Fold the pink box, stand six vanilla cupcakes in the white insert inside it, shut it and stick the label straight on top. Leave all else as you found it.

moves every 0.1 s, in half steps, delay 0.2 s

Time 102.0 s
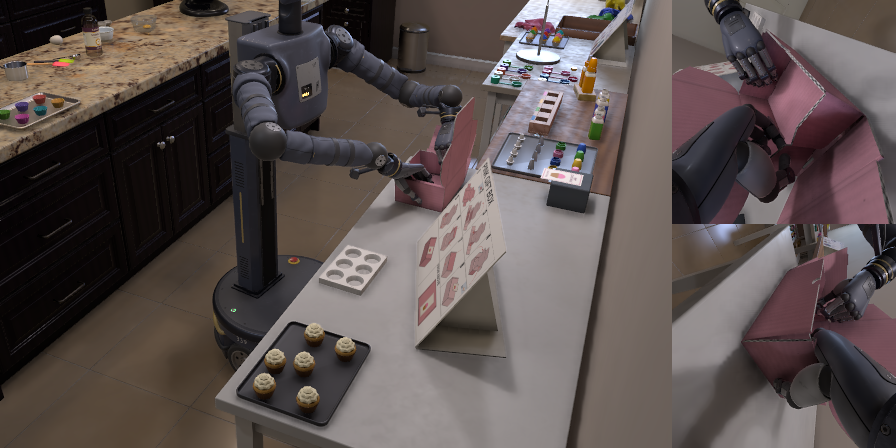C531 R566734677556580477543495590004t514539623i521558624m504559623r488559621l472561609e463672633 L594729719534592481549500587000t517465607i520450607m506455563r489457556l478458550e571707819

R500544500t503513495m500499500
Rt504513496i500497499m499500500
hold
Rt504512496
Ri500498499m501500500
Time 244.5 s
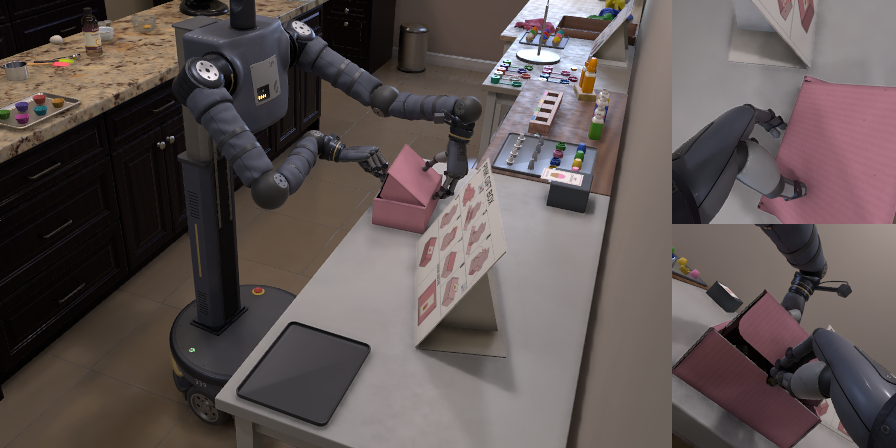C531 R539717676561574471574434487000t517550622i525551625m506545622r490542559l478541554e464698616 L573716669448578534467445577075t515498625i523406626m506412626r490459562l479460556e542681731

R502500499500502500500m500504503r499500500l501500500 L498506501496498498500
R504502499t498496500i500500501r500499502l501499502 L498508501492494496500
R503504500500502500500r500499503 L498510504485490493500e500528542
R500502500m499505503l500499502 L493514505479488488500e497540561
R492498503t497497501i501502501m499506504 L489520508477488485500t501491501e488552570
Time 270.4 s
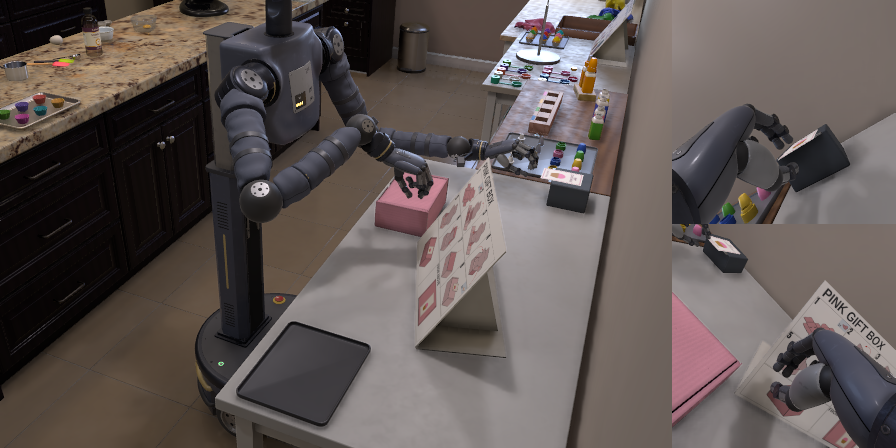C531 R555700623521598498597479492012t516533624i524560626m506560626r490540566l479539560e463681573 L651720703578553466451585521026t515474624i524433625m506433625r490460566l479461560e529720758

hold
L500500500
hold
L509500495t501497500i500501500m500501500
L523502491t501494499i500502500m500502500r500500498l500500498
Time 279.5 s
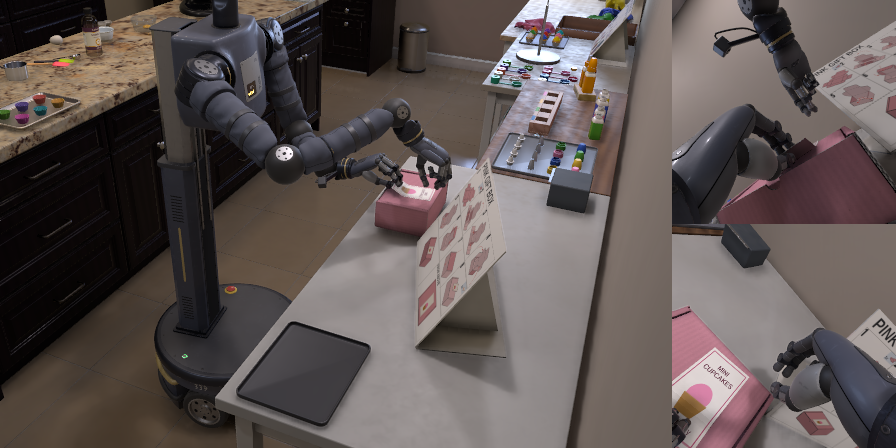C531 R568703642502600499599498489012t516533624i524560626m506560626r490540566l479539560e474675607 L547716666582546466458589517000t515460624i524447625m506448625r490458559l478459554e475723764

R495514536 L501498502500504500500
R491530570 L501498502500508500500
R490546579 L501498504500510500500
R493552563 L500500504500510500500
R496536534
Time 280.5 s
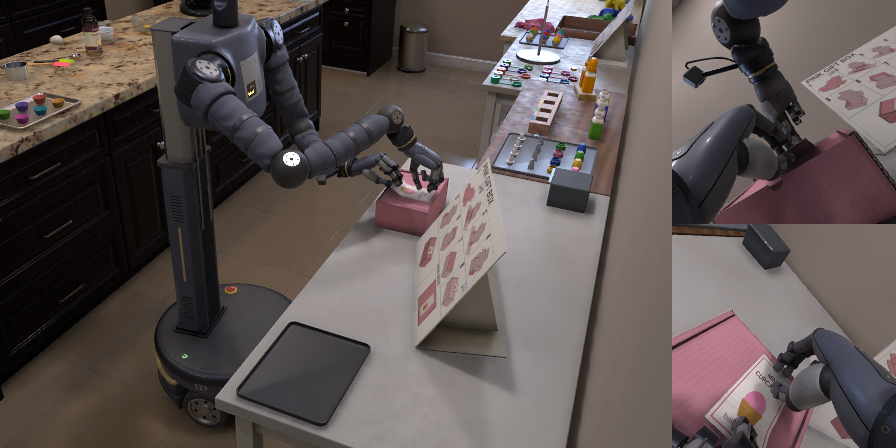C531 R566713658502600500599498488012t516533624i524560626m506560626r490540566l479539560e477681614 L547716666579546460459589521000t515460624i524447625m506448625r490458559l478459554e476723768

R500512500
R500524500
R500526500
R500520500 Lt500497499m500502499
R498514501t499501500 Lt500499500i500501500m500501500
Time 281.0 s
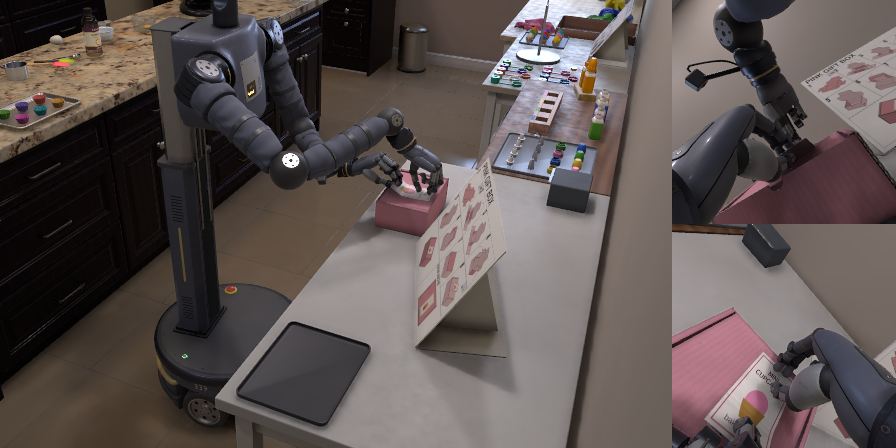C531 R566716658502600500599498488012t516533624i524560626m506560625r490540566l479539560e476683614 L547716666579546460459589521000t515460624i524447625m506449624r490458559l478459554e477723768

R497514499 Lt500501500i500499500m500499500
Rm500501500 L502500499t500502500i500497500m500498500
Rt499500501 L502498499t500500499i500499500m500500499
Lt500501500i500498500m500499500
Ri500501500 L503496501t500506500i500494500m500493500r500500501l500500501
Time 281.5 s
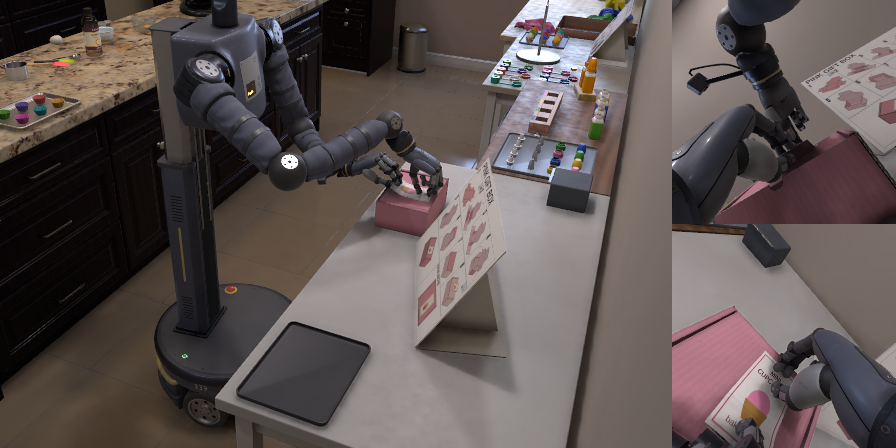C531 R566717658503600500599497488011t515533624i524560625m506560625r490540566l479539560e476683614 L547715666579546460459589521000t515462624i523445625m506447624r490458559l478459554e477723768

L503496501t500508501m500492501r500500502
L503496501t499508501r500500503l500500502
L500498500t499506501m500497501r500500503
Lt499504500r499500503l501502503
Rt499498500 Ll501502503
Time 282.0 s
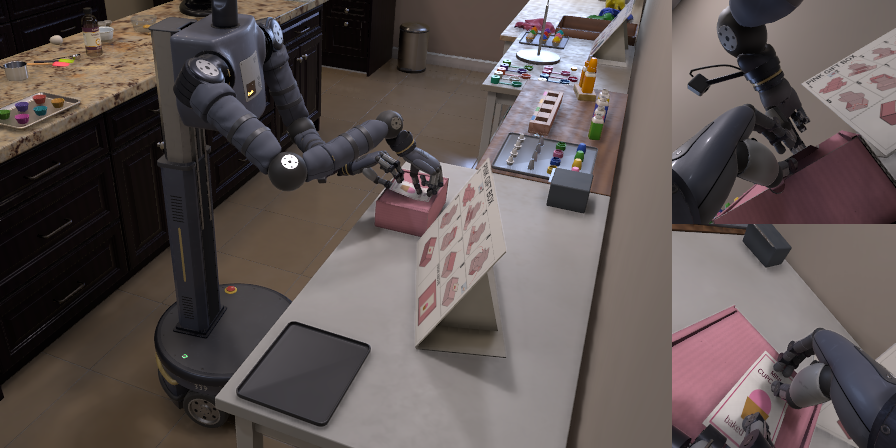C531 R566717658503600500599498488011t515535624i524561625m506560625r490540566l479539560e476683614 L547715666579546459459589521014t516469624i523440625m506440625r490459561l478459555e477723768

Lt499502500r500500502l500501503
Rt499497500 Lr500500502l500500502
Rt499493500i500505500m500505500 Lt499502500
R497514499t499492501m500506501 L499502503t499501500r500501501
R496514500t500491501i500507501m500507501 L497502503
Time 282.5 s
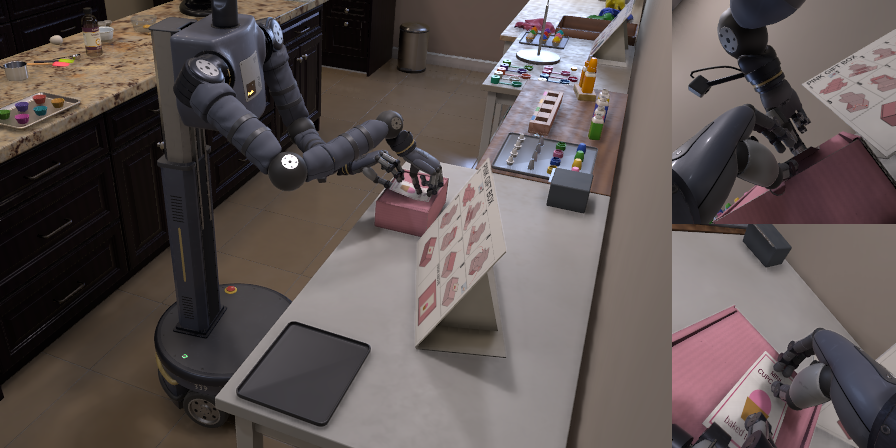C531 R566717658503600500599498488011t515534624i524560625m506560625r490540566l479539560e476683614 L547714666579546460459589521016t515470624i524439625m506439625r490459565l478461559e477723768

R492512501t500488501i500509501m500508501 L493502505
R491512504t500485501i500510501m500509501 L491502506
R493512503t500485501i500510501m500509501 L491502504
R494514502t500484501i500509500m500508501 L491500504t499503500i500497500m500498500
R494514500t501485501i501508500m500507501 L486498508
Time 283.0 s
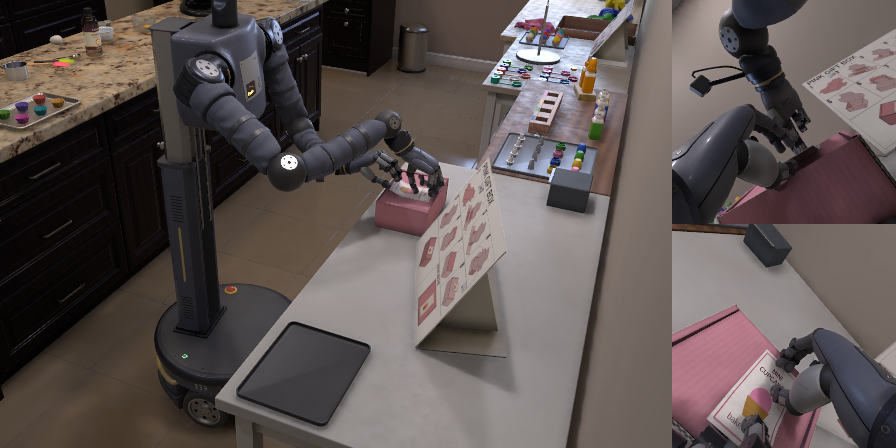C531 R565717659503600500599497488027t515527623i523570625m506570625r490540566l479539560e475683614 L545714667579546460459589521016t515470624i524439625m506439625r490460566l478461559e476723769

R492512501t501484501i501509500m500509501 L480496510501500502500t500505500i500496500m500496500
R492512501t500492500m500508501 L478496511502500506500t500505501
R494512502t500501500i500508500m500510501 L481494512502500506500t500506501i500497500m500497500
R493512503500498504500t500505500i500504500m500505501 L491492521503500507500m500498500
R493512503t500509500i500499500m500501500 L503490529506500509500t501507500i500497500m500497500e507496528
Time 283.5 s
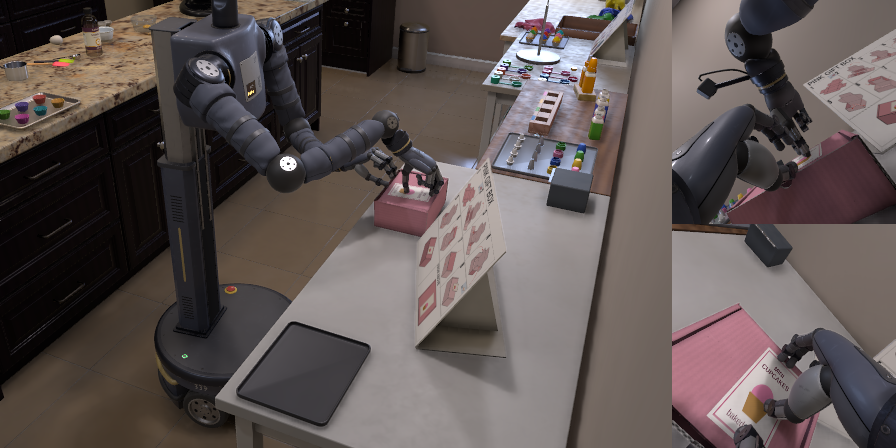C531 R564717659503600500599497488055t515509624i524580625m506578625r490540566l479539560e474684614 L541714670578548460457588522024t514473624i524435625m506435625r490460566l478461559e472724772

R492512501t499507500 L511488539506500509500e514492535
R493512503t499501500i500499500m500502500 L519490544504500509500t500502500i500497500m500497500
R493512503t500497500i500502500m500503501 L523492547504500509500t500498500
R493512503t500494500i500503500m501504501 L524492551506500509500t500498500i500497500m500497500
R491512504t500491500i500505500m501506501 L525490557506500509500
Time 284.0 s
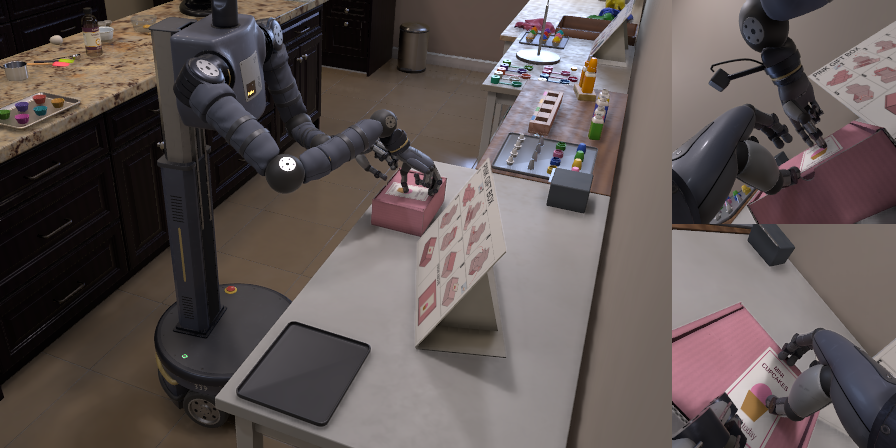C531 R562717660502600500599498489051t515515624i524581625m506581625r490540566l479539560e474684613 L543711679574555462451584525033t515479625i524431625m507431625r490460566l478461559e474723779

R491510504 L527490563504502509500t500501500i500497500m500497500e523476560
R491510504501500502500t500491500i500507500m501508501e496500495 L528490566504502509500e526468565
R491510506t500495500i500504500m501507501e496498495 L532490571506500509500t500503500i500497500m500497500e525464568
R491510506t500495500i500504500m501510501 L533490573506500509500e521460569
R493510505t500496500i500503500m501510501 L534490577506500509500e518454573
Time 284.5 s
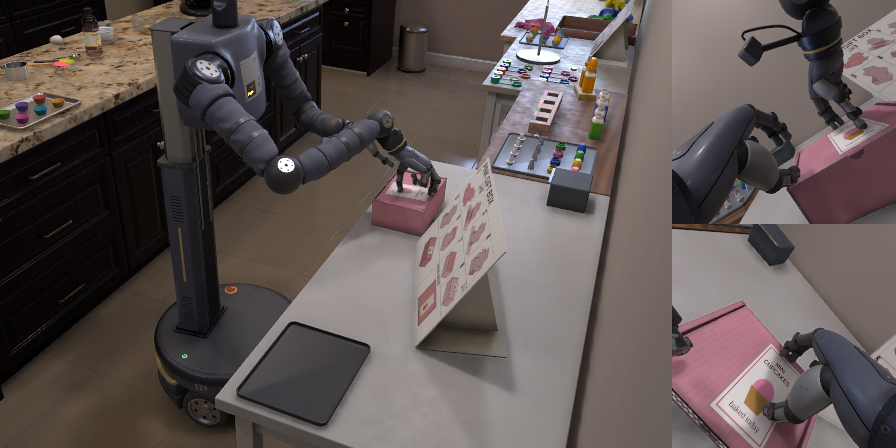C531 R560717660503600500599497488069t515504624i524589625m506587625r490540566l479539560e473684612 L549709695569562464445578529036t515478624i524427625m507427625r490460566l478461559e479717793

R495510504t500495500i500504500m501511500 L536490580504500509500e515446576
R495510504t500498500 L535490579504500509500
R497510503m502509500 L524494551
R497506503m502506501 L509498518
R498486501
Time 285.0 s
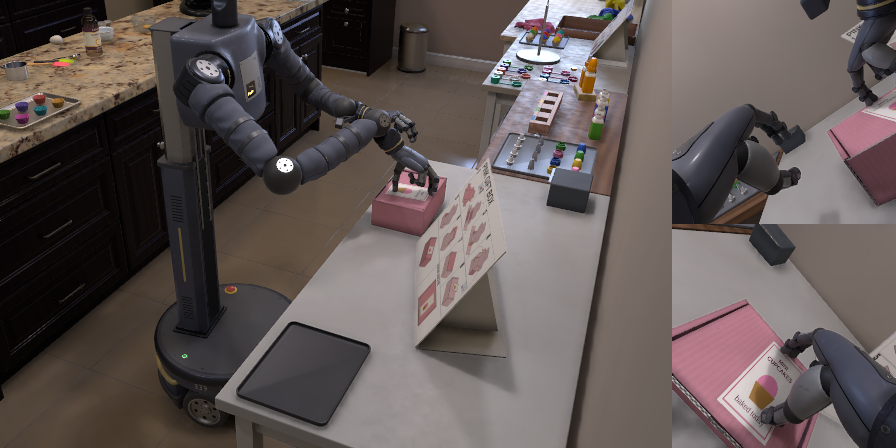C531 R559717661503600499599497488081t515499624i524594625m506597624r490540566l479539560e473684612 L558706715564569466439572532040t515480624i524425625m507426625r490460566l478461559e483704813

R499464496m501502501
R493454483m500496500
R484458470m499494500 L500500500
R474464455m499494500
R470466441
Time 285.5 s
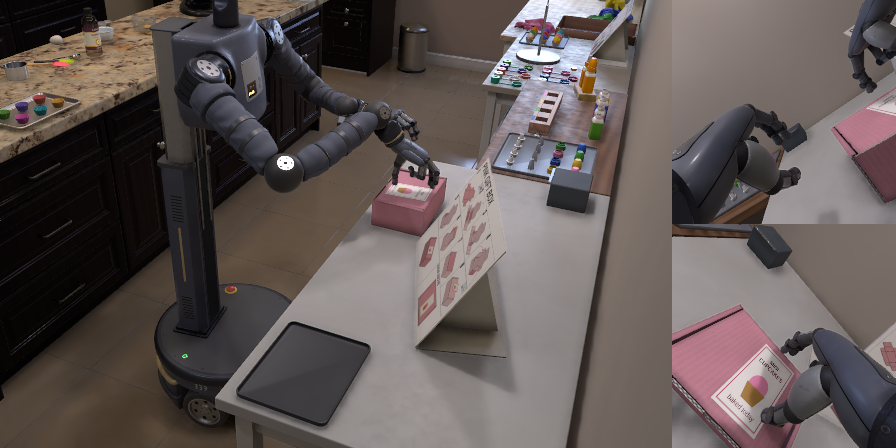C531 R557710659502600500599498489083t515499624i524594625m507599625r490540566l479539560e473682610 L558706716564569466439572532040t515480624i524425625m507426625r490460566l478461559e483703815

R466470430
R462472425
R456476416e439476442
R456480416
R472486444
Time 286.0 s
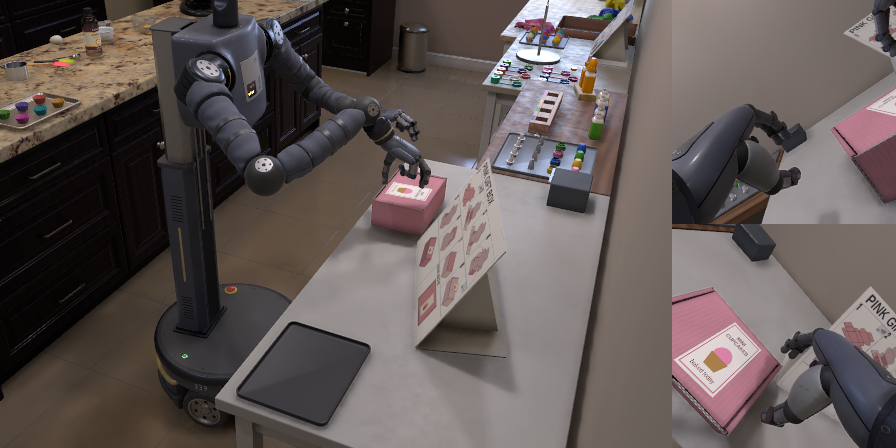C531 R547701639502600500599498489080t515499624i524594625m507595626r490540566l479539560e460677595 L558706716564569466439572532040t515480624i524425625m507426625r490460566l478461559e483703815

hold
hold
hold
R500500500
hold
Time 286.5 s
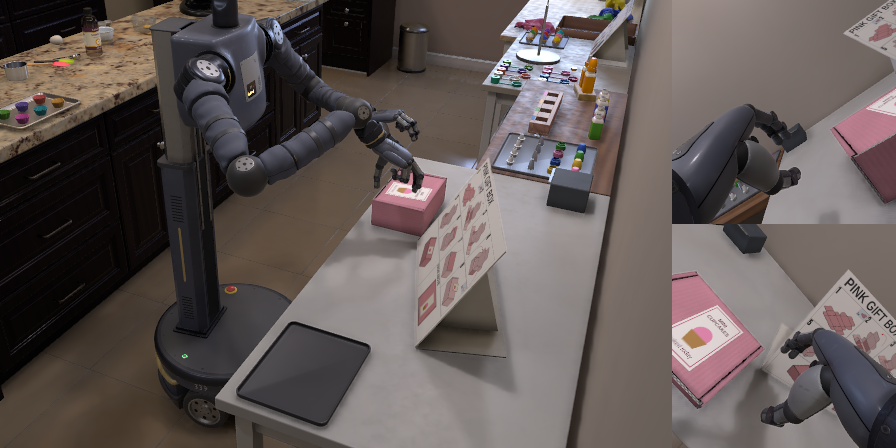C531 R544700633502600500599498489080t515499624i524594625m507595626r490540566l479539560e454675591 L558707716564569466439572532040t515480624i524425625m507426625r490460566l478461559e483703815

hold
L498500501
hold
hold
hold
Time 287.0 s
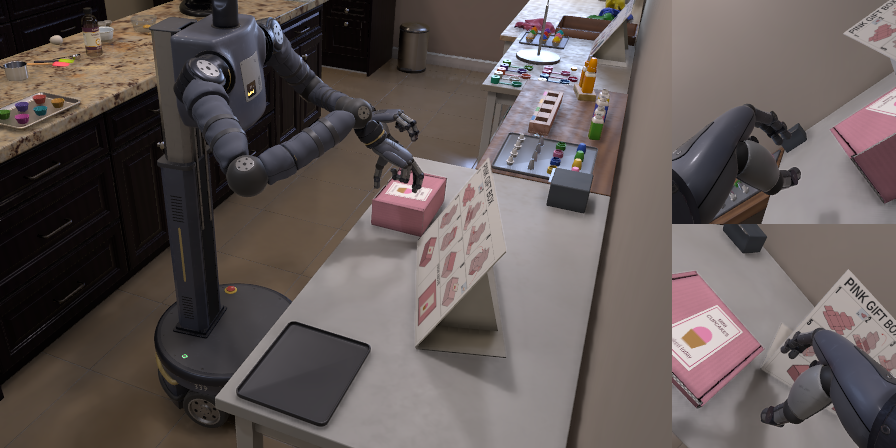C531 R543700632502600500599498489080t515499624i524594625m507595626r490540566l479539560e454675591 L558706716564569466439572532040t515480624i524425625m507426625r490460566l478461559e483703815

hold
hold
hold
L500500500
hold
hold
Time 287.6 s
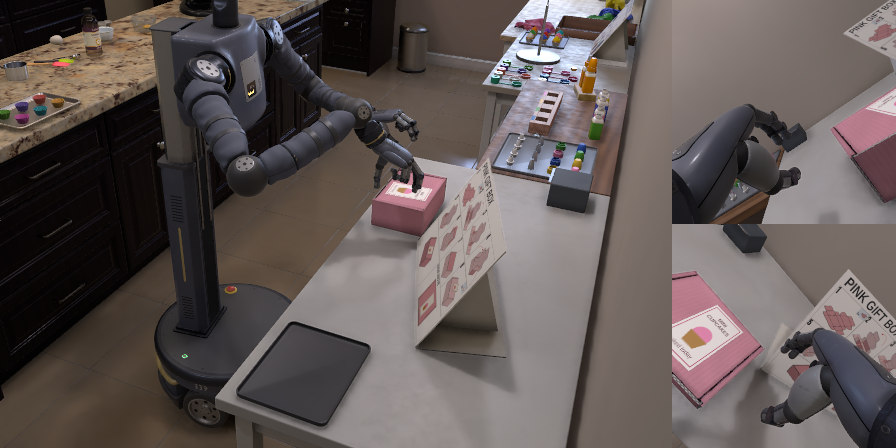C531 R543700632502600500599498489080t515499624i524594625m507595626r490540566l479539560e454675591 L558706716564569466439572532040t515480624i524425625m507426625r490460566l478461559e483703815

hold
hold
hold
hold
hold
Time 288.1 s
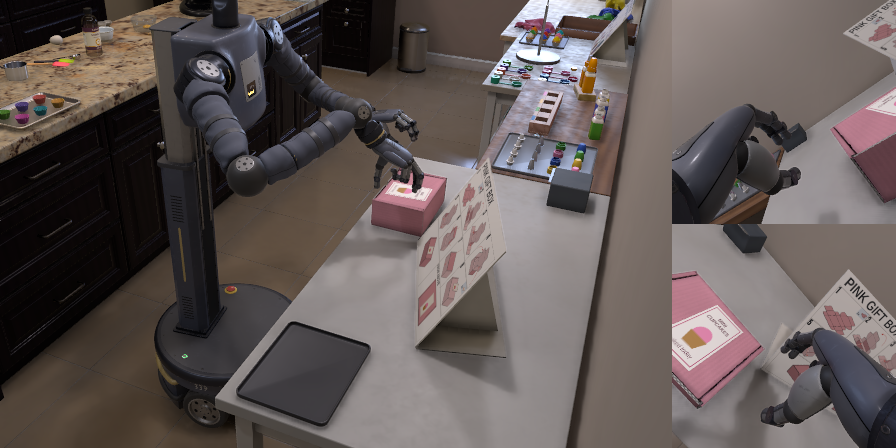C531 R543700632502600500599498489080t515499624i524594625m507595626r490540566l479539560e454675591 L558706716564569466439572532040t515480624i524425625m507426625r490460566l478461559e483703815

done
